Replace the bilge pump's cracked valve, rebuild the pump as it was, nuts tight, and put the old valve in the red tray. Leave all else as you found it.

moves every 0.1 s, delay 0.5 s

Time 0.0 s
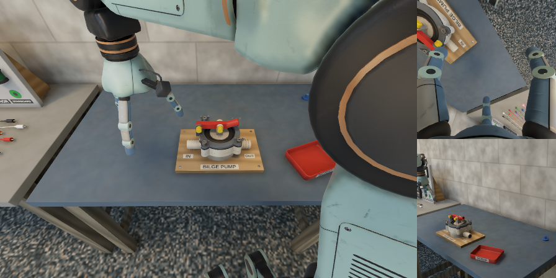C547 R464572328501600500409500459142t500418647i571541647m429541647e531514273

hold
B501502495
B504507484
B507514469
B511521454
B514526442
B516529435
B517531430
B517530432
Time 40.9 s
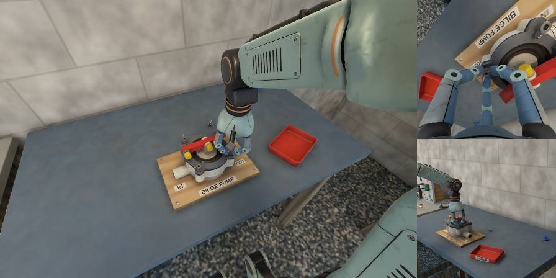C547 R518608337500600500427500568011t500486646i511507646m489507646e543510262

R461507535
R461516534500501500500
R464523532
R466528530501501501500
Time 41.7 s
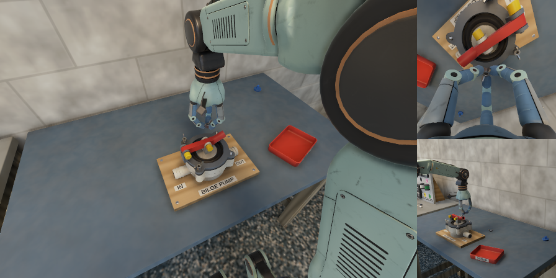C547 R500596353500600499421501562011t500486646i511507645m489507646e535515279

R482544517
R488542511501501500500
R494532506
R498522502
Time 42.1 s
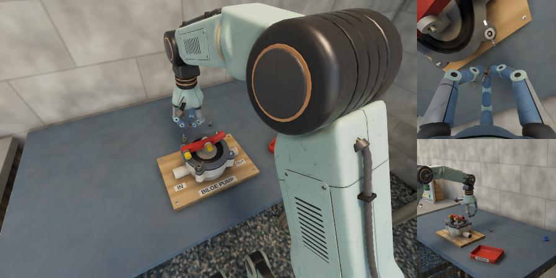C547 R484611368500600500422501563011t500486646i511507645m489507646e525525295

R500510500500500501500
hold
R500500500
hold
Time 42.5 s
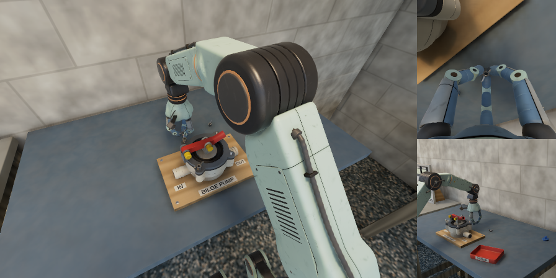C547 R475629375500600500423500564011t500486646i511507645m489506646e518536305

hold
hold
Rt500503499i500498500m501498499
Rt500499500i499500500m501500500
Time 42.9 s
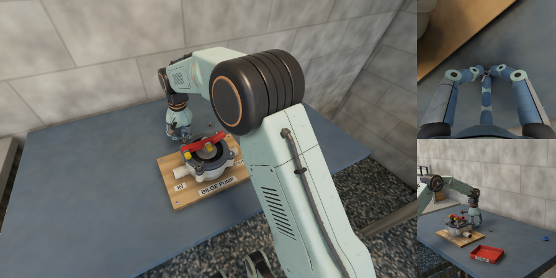C547 R475635376500600500423500564011t500486646i512507645m489506646e517539307

Rt500498500i502501500m498501500
R500499500t500496500i504502500m496502500
R500492500t500490500i510506500m489506500
R501483499500499500500t500485500i514508501m485508501
R502473496500494500500
R502465491500489500500
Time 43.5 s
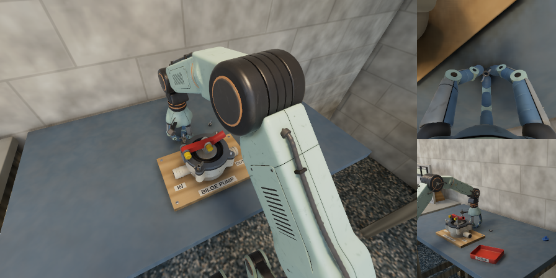C547 R475635376500600500423500564012t500485647i512507646m489507646e517538307

R504461484500487500500m497502500
R506461477500486499500
R507464471500486499500i501500500
R508467467500486500500
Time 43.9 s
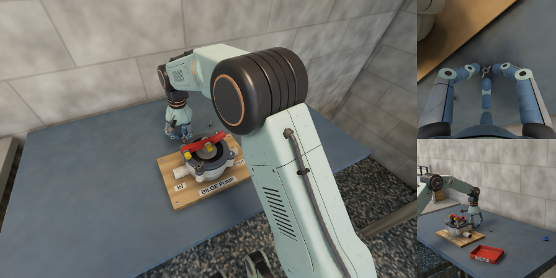C547 R475632376500600500423500563032t500474647i520512646m480512646e517537306

R509472466499486500500
R509477466499487500500
R507487474499490500500
R505495483499494499500
